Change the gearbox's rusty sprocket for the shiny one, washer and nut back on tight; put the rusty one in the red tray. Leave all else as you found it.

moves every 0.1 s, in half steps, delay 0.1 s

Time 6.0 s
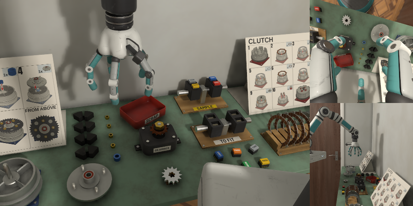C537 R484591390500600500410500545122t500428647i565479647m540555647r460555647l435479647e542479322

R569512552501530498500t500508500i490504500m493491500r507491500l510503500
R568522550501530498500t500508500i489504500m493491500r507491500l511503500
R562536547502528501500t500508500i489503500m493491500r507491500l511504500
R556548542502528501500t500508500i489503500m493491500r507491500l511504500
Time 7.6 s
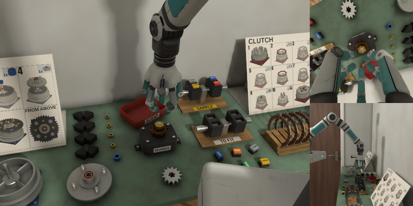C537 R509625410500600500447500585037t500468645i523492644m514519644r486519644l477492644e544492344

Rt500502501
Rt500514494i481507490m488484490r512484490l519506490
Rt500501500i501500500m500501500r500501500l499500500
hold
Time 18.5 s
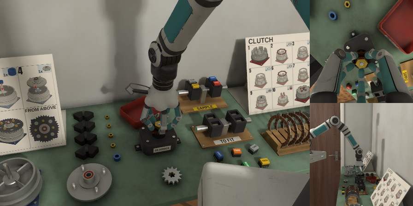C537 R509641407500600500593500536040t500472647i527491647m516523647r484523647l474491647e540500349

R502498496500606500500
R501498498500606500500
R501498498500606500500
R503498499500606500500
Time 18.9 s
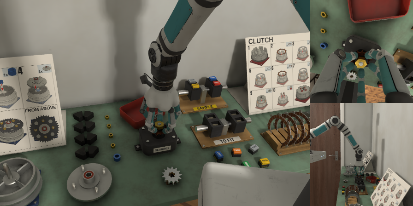C537 R509641407500600500591500459040t500472647i527491647m516523647r484523647l474491647e540500349

R501498498500580500500
R501498498500538500500
hold
hold
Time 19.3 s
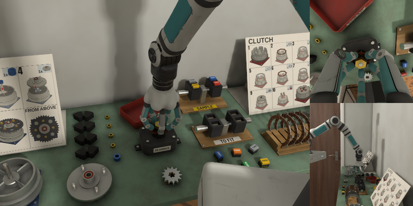C537 R509641407500600500563500423040t500472647i527491647m516523647r484523647l474491647e540500349

R501496498502498501500t500502500i498501500m499498500r502498500l502501500
R501496498502496501500t500506500i495502500m497495500r504495500l505502500
R501498498500496500500t500509500i491503500m495493500r506492500l508503500
R502498496500494500500t500505500i495502500m497496500r503495500l505502500
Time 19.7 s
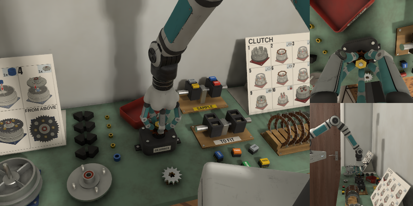C537 R509641407500600500565500424033t500476647i524492647m515520647r486520647l476492647e540500349

R502498496500488500500t500505500i494502500m497495500r504495500l505502500
R503498497500476500500t500502499i498501499m499498499r502497498l503501498
R503500497500444500500t500507496i492502496m495493496r506492495l509503495
R503500497500412500500t500512494i486504492m491489492r510486491l516506491
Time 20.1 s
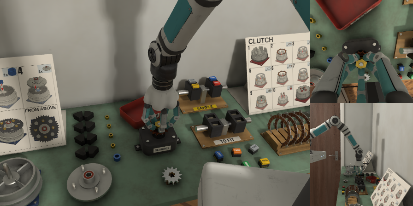C537 R509641407500600500575500434025t500478648i520494647m512516647r488517648l479493647e540500349

R503498497500396500500t500515492i483505490m490486490r512484489l519507489
R502498496500394500500m490487491
R502498496500394500500r510485490
R502498496500394500500
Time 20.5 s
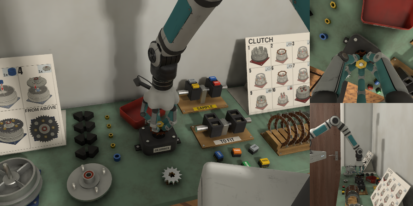C537 R509641407500600500600500503023t500480647i519494646m511515646r489515646l480493647e540500349

R502498496500394500500
R502498496500394500500
R502498496500394500500
R504498495500394500500i483503490
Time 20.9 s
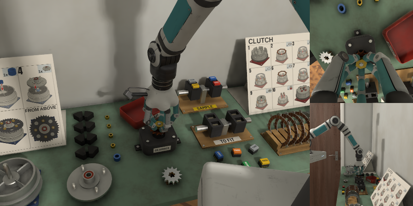C537 R509641407500600500569500573023t500480646i519495646m511515646r489516647l480493646e540500349

R504498495500392500500
R504498495500392500500
R504498495500394500500
R504498495498394499500
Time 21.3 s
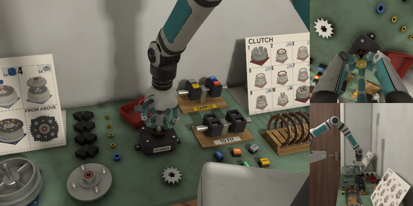C537 R509641407500600501496499600023t500480646i519494646m511515646r490516647l480494646e540500349

R504498495498394499500
R504498495500394500500
R504498495500394500500
R504496495500394500500t500513493i483503491r509483489l518505490
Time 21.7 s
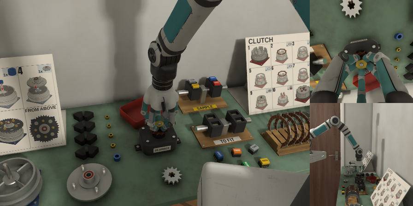C537 R509641407499600501427499568023t500480646i518494646m511515646r489516647l480494646e540500349

R504496495501394498500
R503498497501394498500
R503498497500394500500
R503496497500394500500
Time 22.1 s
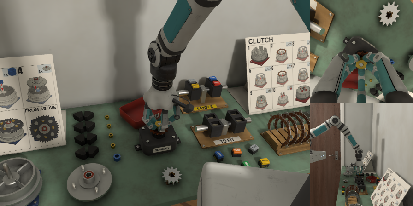C537 R509641407500600500400500497023t500480646i518495646m511516646r489516647l480493647e540500349

R503496497501394498500
R503498497501394498500
R503498497500394500500i484502491m492487491
R503496497500394500500
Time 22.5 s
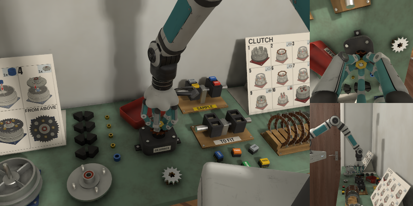C537 R509641407500600500431500427023t500480646i518495646m510515646r488516647l480493647e540500349

R503498497500394500500
R503498497500394500500
R503496497502394501500
R503496497502420501500i485502492m492488493l519507490
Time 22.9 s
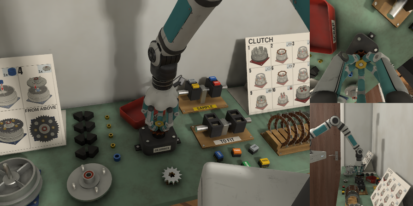C537 R509641407500600500503500400022t500480646i518494646m511515645r488516646l480493647e540500349

R503498497500464500500
R503498497500492500500
hold
Rr509484490l518507489
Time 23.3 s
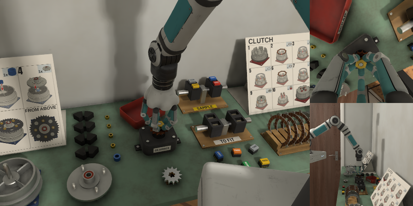C537 R509641407499600500529500404022t500480646i518494646m511515646r488515646l480493647e541500349

Rt500506497i493501497m496495497r505492496l509503496
Rt500499500i500500501m500500501r500500501l501500500
R503498497500504500500i501500500m500501500r500501500l499500500
Rm501501500r499501500
R501498498500508500500t500500499i501500499l500500499
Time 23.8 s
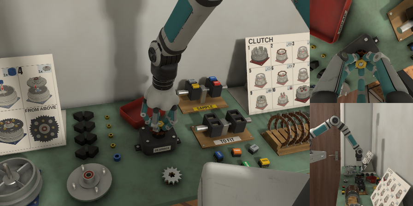C537 R509641407499600500528500404025t500478647i519493647m511516647r488517647l478492647e541500349

R501498498500514500500t500499499i502499499m501502499r499501499l499500499
R501498498500540500500t500496500i504499500m502503500r497503500l497499500
R503498499500576500500t500496500m502503500r497503499l496499500
R501496498500600500500t500498500r498502500l498499500
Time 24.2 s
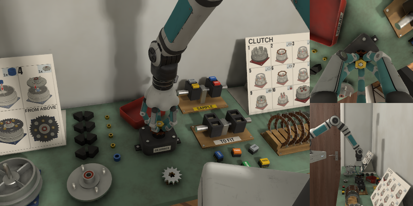C537 R509641407500600500513500401029t500476646i521493646m512517646r487518647l476492647e541500349

R501498498500606500500i502499500m502502500r499502500
R501498498500606500500m502502500
R503498499500606500500i502500500
R503496499500606500500m501501501l501500500
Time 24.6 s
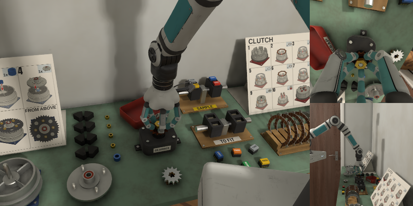C537 R509641407500600500441500419034t500474646i523492646m514520646r485521646l474491647e540500349

R502498496500606500500
R502498496500606500500
R501498498500606500500
R501498498500606500500
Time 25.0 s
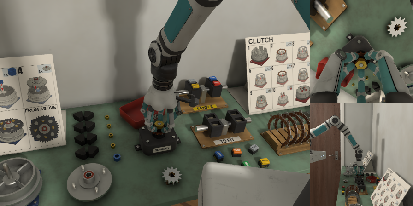C537 R509641407500600500401500484036t500474646i525492646m515521647r485521647l475491647e540500349

R501498498500606500500
R503498497500606500500
R503496497500606500500
R501496498499606502500
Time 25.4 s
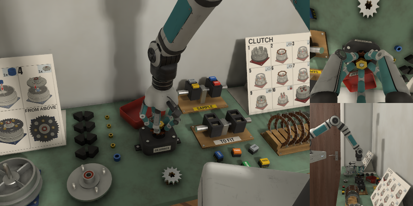C537 R509641407500600500419500559036t500474646i525492646m515521647r485521647l475491647e540500349

R501498498499606502500
R503498499500606500500
R503498499500606500500
R501498498500606500500
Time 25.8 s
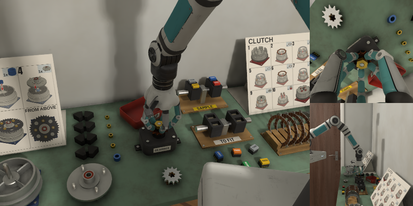C537 R509641407500600500485500599036t500474646i525492646m515521647r485521647l475491647e540500349

R502498496500606500500
R502498496500606500500
R501498498500606500500
R501498498500606500500
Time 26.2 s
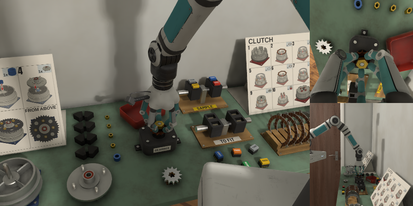C537 R509641407500600500559500581036t500474646i525492646m515521647r485521647l475491647e540500349

R503496499502606501500
R503496499502606501500
R502498496500606500500
R502500496500606500500
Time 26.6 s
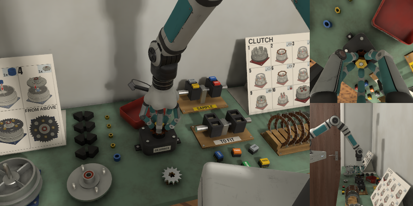C537 R509641407500600500599500515036t500474646i525492646m515521647r485521647l475491647e541500349

R501498498500606500500
R501498498500606500500
R503498497500594500500
R503498497500554500500
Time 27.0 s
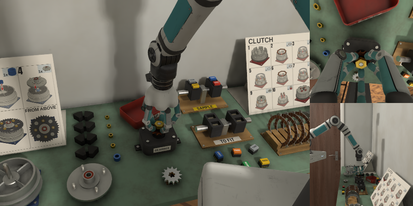C537 R509641407500600500580500441036t500474646i525492646m515521647r485521647l475491647e540500349

hold
R501496498500502500500
hold
R501498498
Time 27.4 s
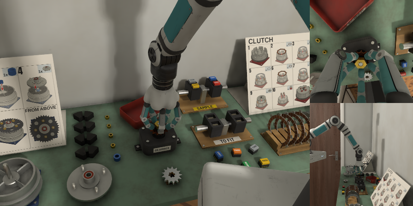C537 R509641407500600500564500423036t500474646i525492646m515521647r485521647l475491647e540500349

Rt500502500i499500500m498498500r502498500l503501500
Rt500504500i495501500m497496500r503496500l505502500
R501498498502498501500i492502501m497496500l505502500
R501498498502496501500t500504501i496501501m497495500r503496500l505502500
R503496497500492500500t500499500i495502500m497495500r503496500l505502500
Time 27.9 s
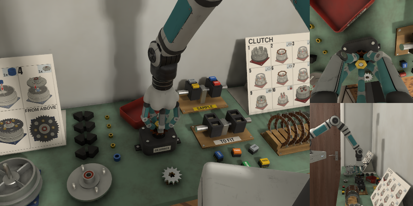C537 R509641407500600501565501424028t500477647i521493647m513518647r487518647l479493647e540500349

R503498497500486500500t500501499i496501498m499498499r501499499l503501499
R502498496500470500500t500506497i490503495m495494496r504494496l508503495
R502498496500436500500t500510495i486504492m493490492r507491493l513505492
R502498496500408500500i485505492m492489493r507490494
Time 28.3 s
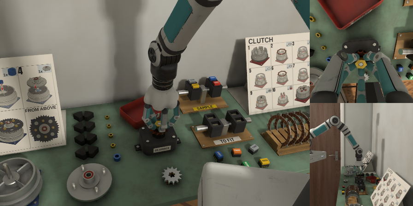C537 R509641407500600500577500437024t500478646i520494647m511516647r488516646l481493647e540500349

R502496496500396500500t500509495i483505491m492488492r508490493l514505492
R502496496500394500500t500511495i481505490m491486491r509488492l516506491
R502496496500394500500i480505488m490485490r510487491l517507490
R502496496500394500500
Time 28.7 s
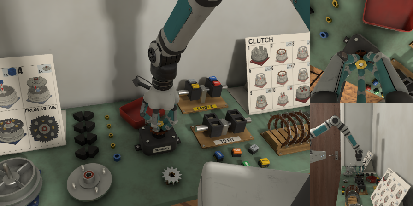C537 R509641407500600500600500508023t500479646i520495647m511516646r489515645l482493646e540500349

R502496496500394500500
R502496495500394500500
R504496495500394500500
R504496495500394500500
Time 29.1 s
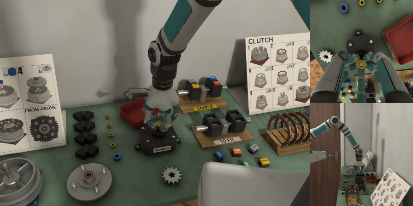C537 R509641407500600500565500576023t500480646i520495647m511516646r489515645l482494646e540500349

R504496495500394500500
R504496495500394500500
R504496495500394500500
R504496495501394498500
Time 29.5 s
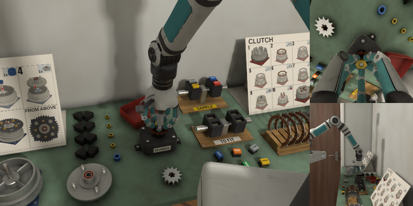C537 R509641407499600500493500600023t500480646i520495647m511516646r489515645l482494646e541500349

R504496495501394498500
R504496495500394500500
R504496495500394500500
R504496495500394500500t500511494i480504489m491484489
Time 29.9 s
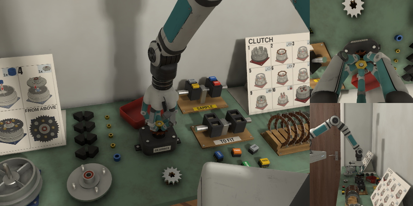C537 R509641407499600500424499565023t500480646i520495647m511516646r489515646l482494646e540500349

R504496495501394498500
R504496495501394498500
R503496497500394500500
R503496497498394499500
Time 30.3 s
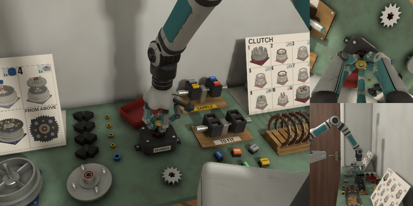C537 R509641407500600501400500493023t500480646i520495646m511516646r489515646l481494646e540500349

R503496497500394500500
R503496497500394500500
R503496497500394500500
R503496497500394500500
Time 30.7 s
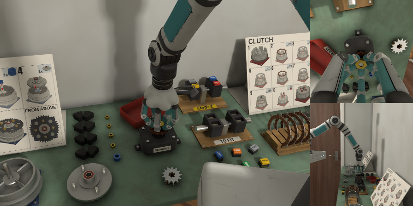C537 R509641407500600500434500424023t500480646i520495647m511516646r489515646l482494646e540500349

R503496497502394501500m492484490r511488491
R503496497502394501500
R503496497500396500500
R503496497500428500500
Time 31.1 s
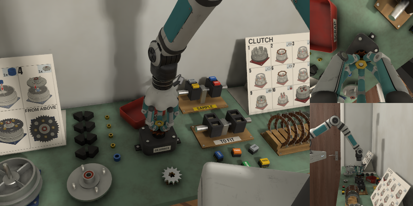C537 R509641407500600500507500400023t500480646i520494647m511516646r489515645l482494646e540500349

R503496497500470500500
hold
hold
Rt500507497i488503494m495490495r506493496l510504495
R503496497500504500500t500501499i498500499m499498499r501499499l502501499
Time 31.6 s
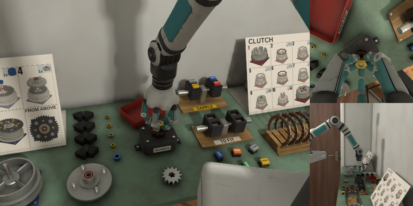C537 R509641407500600500529500404023t500480646i520494647m511516646r489515645l482494646e540500349

Rt500499500i501500500m500501500r500501500l499500500
R503496497500506500500m500501500r500501500
R503498497500512500500t500500499m501501500r500501500l499500500
R503498497500522500500t500500499i501500500r499501500
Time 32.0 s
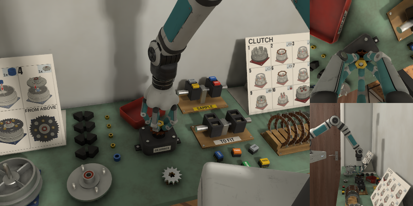C537 R509640407500600500527500404026t500477646i522494647m512517646r488517646l480493647e540500349

R503498499500554500500t500497499i503499499m502502499r498502499l497499499
R503498499500588500500i503499500m502502500
R501498498500604500500t500498500r499502500
R501496498500606500500t500500501l499499499
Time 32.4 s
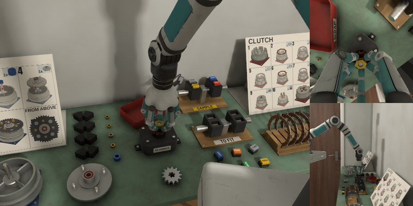C537 R509640407500600500489500401030t500475645i523493646m513518646r487518645l477493647e541500349

R501496498500606500500t500501500l500499500
R501498498500606500500l501500500
R501498498500606500500t500501500i501499500m501502500r499500500l499500501
R501498498500606500500t500499501r499501501
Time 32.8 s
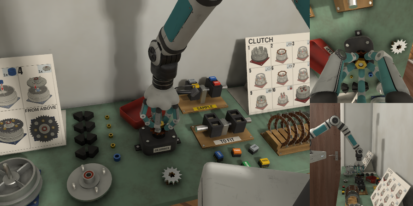C537 R509640407500600500422500438032t500475646i524493647m514519646r487520646l476492646e541500349

R503498497500606500500m501502500r498501501
R503498497500606500500m501501500
R503496499500606500500r499501500
R501498498500606500500
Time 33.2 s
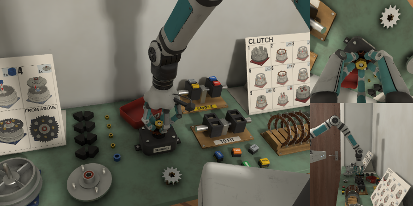C537 R509640407500600500401500511035t500474646i525492647m515521646r485520646l476492647e541500349

R501498498500606500500
R502498496500606500500
R502498496500606500500
R501498498500606500500
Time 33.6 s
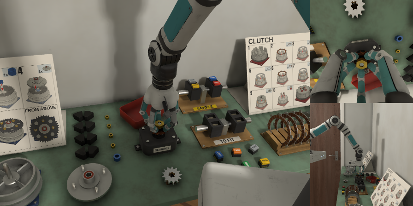C537 R509640407500600500438500578036t500474646i525492647m515521646r485521646l476492647e540500349

R503498499500606500500
R503496499500606500500
R502496496502606501500
R501498498502606501500
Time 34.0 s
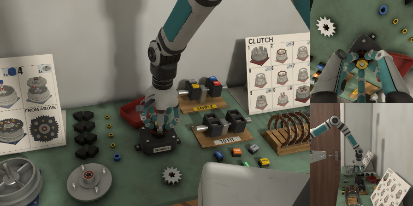C537 R509640407500600500512500599036t500474646i525492647m515521646r485521646l476492647e540500349

R501498498499606502500
R503498499499606502500
R503498497500606500500
R502498496500606500500
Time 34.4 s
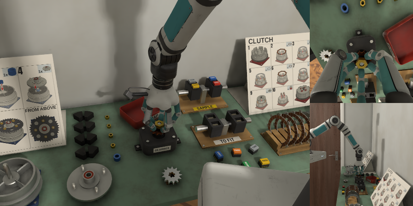C537 R509640407500600500579500562036t500474646i525492647m515521646r485521646l476492647e541500349

R502498496500606500500
R501498498500606500500
R503498499500606500500
R503498499500606500500
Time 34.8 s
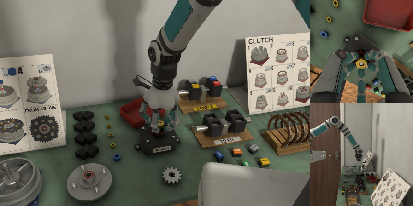C537 R509640407500600500599500488036t500474646i525492647m515521646r485521646l476492647e541500349

R502496496500606500500
R502496496500580500500
R501498498500538500500
hold
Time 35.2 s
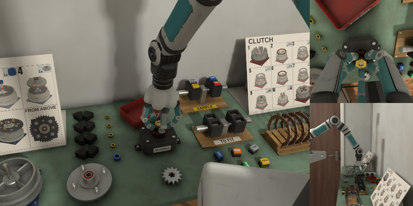C537 R509640407500600500567500426036t500474646i525492647m515521646r485521646l476492647e541499349

hold
Ri499500500l501500500
R503496499502498501500t500504500i496501500m498497500r502497500l504501500
Rt500505500i495501500m496495500r504495500l505501500
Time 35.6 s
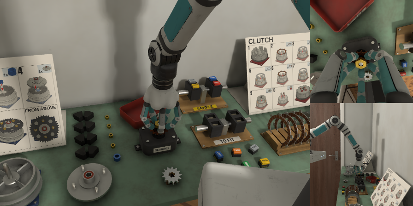C537 R509640407500600500564500423036t500474647i525492647m515521646r485521646l476492647e540500349

R502498496500496500500t500505500i495501500m497496500r503496500l505502500
R502500496500494500500t500505500i494502500m497496500r503496500l503501500
R502498496500488500500t500500499i495502500m497496500r500500499l500500499
R503498497500474500500t500503498i495501497m497496498r503496497l506502497
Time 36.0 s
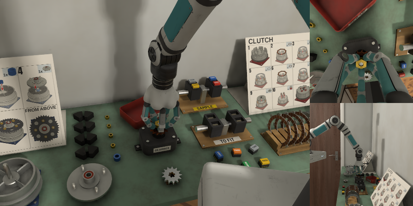C537 R509640407500600500567501425026t500479647i520494647m512517647r487518647l479493647e541499349

R503498497500442500500t500508496i490503494m494491494r507490494l512505494
R502498496500412500500t500510495i488503492m494491493r508489494l515507492
R502498496500398500500t500510495i488503493m494491493l515507492
R502496496500394500500t500511494i485504491m492489492r507487493l516508491
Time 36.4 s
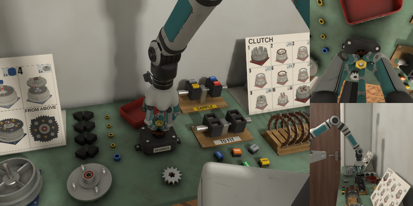C537 R509640407500600500594500465023t500480646i518494646m511515646r489516645l480492646e541500349

R502496496500394500500t500512494i483504491m490487491r507485492l517508490
R502496496500394500500
R502496496500394500500
R502496495502394501500
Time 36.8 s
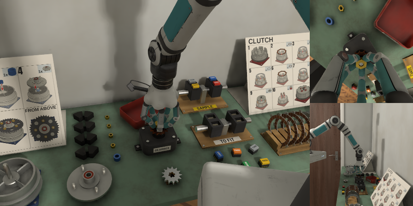C537 R509640407500600500591500542023t500480646i518494646m511515645r490517646l481493646e540500349

R504496495502394501500
R504496495500394500500
R504496495500394500500
R504496495500394500500r506484491l517508490
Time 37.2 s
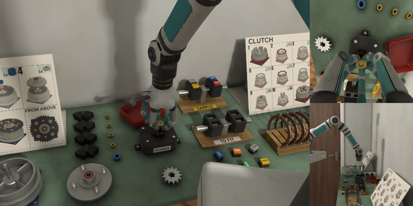C537 R509640407500600500535500594023t500480646i518495646m511515646r490517646l481493646e541499349

R504496495500394500500
R504496495500394500500
R504496495500394500500
R504496495501394498500
